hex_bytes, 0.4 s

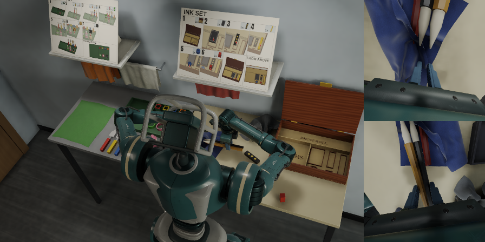R 20 1450 1083, 0 100 0, 37 0 93, 28. L -162 1498 1145, 2 100 2, -39 3 -92, 15. Base. Camera 1512, -11 75 65, 99 15 0

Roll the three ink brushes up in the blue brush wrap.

800800800800800800CC97FF83F7FA800800800EBE800800800
